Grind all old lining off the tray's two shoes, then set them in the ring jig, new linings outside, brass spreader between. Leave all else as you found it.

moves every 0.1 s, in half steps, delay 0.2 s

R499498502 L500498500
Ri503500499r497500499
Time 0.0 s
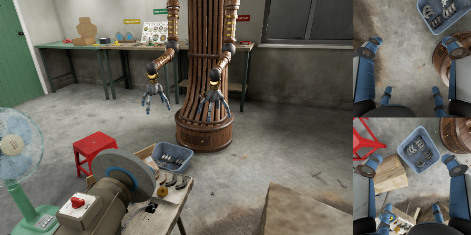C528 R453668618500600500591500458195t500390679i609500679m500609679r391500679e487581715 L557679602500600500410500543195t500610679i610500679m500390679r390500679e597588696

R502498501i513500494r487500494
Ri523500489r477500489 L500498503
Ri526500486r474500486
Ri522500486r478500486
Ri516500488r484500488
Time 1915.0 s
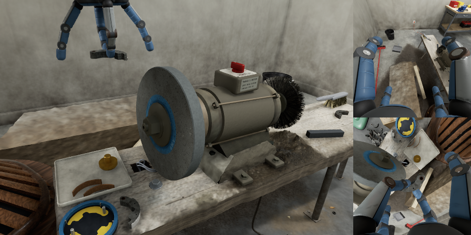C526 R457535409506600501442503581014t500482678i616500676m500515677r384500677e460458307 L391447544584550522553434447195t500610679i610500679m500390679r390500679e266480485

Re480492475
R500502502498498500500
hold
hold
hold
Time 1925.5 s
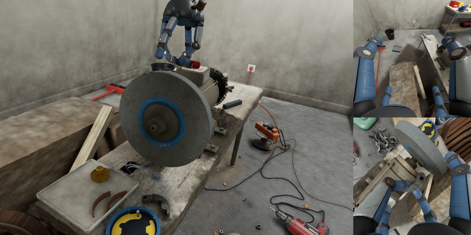C527 R500537432489596475409500541013t500483678i616500676m500516677r388499678e509452348 L320445471559550564573434484195t500610679i610500679m500390679r390500679e247478353

R515502531
R521502528
R522498519
R518492510
R514476503
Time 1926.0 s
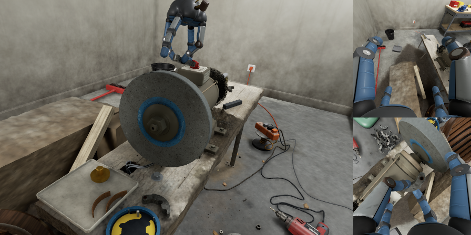C527 R504537438489596475409500541013t500483678i616500676m500516677r390501679e509450355 L320445471558550564573434484195t500610679i610500679m500390679r390500679e247478353

R513460498
R527470483
R546492470
R536504476
hold
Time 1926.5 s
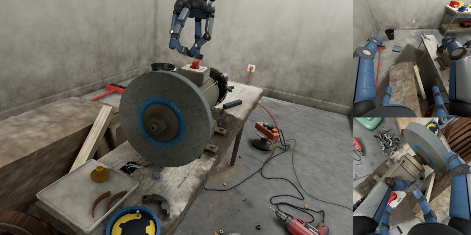C527 R511531435489596476409500541013t500483678i616500676m500516677r385500677e513447351 L320445471559550564573434484195t500610679i610500679m500390679r390500679e247478353

hold
R496500503
hold
hold
hold
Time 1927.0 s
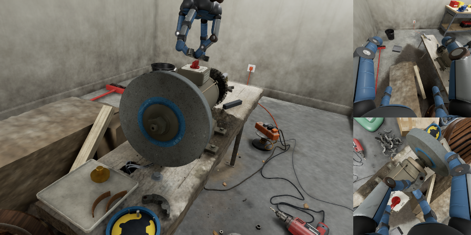C527 R513531434489596476409500541013t500483678i616500676m500516677r385500677e513446350 L320445471559550564573434484195t500610679i610500679m500390679r390500679e247478353

hold
hold
hold
hold
hold
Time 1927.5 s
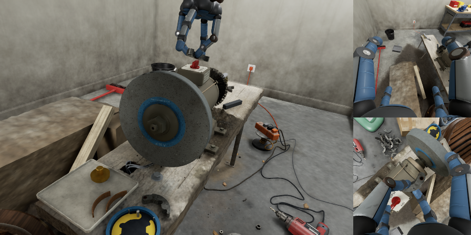C527 R513531434489596476409500541013t500483678i616500676m500516677r385500677e513446350 L320445471559550564573434484195t500610679i610500679m500390679r390500679e247478353

R499518502
R498534504
R493532508
R490518515
R483508518
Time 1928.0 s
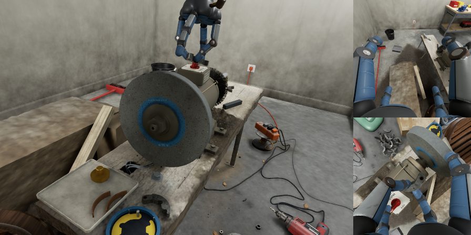C527 R513536434489596476409500541013t500483678i616500676m500516677r385500677e512448351 L320445471559550564573434484195t500610679i610500679m500390679r390500679e247478353

R480504521
R473502520
R469502515
R465502510
R461500504
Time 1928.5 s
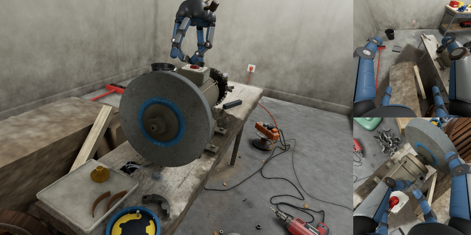C527 R509537438490597476410501544013t500483678i616500676m500516677r386488677e511448354 L320445471559550564573434484195t500610679i610500679m500390679r390500679e247478353

R463496500
R476490498
R491470500e504498489
R504454502
R503468504
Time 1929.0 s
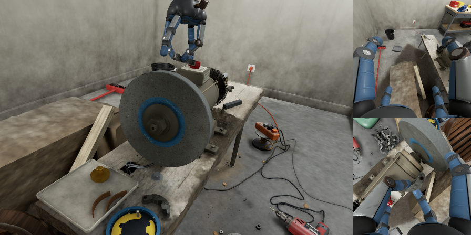C527 R503534438490597476409500541013t500483678i616500676m500516677r384500677e510450354 L320445471558550564573434484195t500610679i610500679m500390679r390500679e247478353

hold
R498500504
hold
hold
hold
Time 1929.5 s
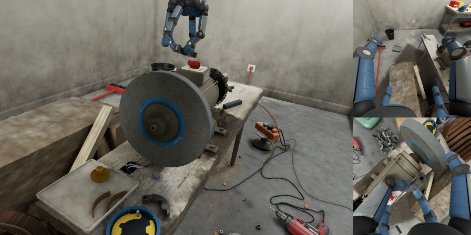C527 R503530438489596476409500541013t500483678i616500676m500516677r384500677e511448353 L320445471559550564573434484195t500610679i610500679m500390679r390500679e247478353

hold
R453498465503506495500
R406496430506514489500
R385494414508518489500
R386494417508518490500
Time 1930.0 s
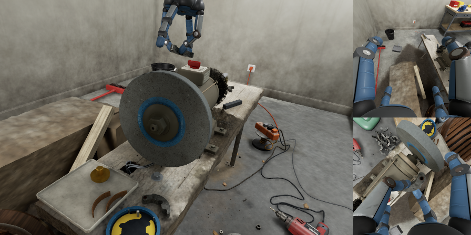C527 R494529431492597479411502546013t500483678i616500676m500515677r384500677e510453344 L320445471559550564573434484195t500610679i610500679m500390679r390500679e247478353

R387496420505516491500m499476484e475534416
R389500424505518491500e490512431
R391516436503528490500e480522446
R393538451502538488500e453546461
R401562478501548485500e431562481
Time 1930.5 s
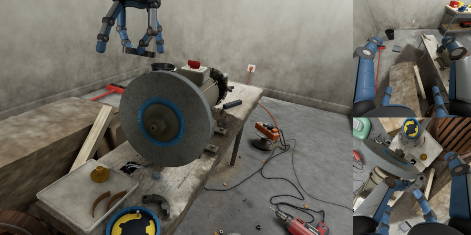C527 R465529410499599488422507562013t500483678i616500676m500515677r384500677e503462324 L320445471559550564573434484195t500610679i610500679m500390679r390500679e247478353

R417574502501552485500e425562496
R451552507500536491500e452538496
R482518504
hold
hold
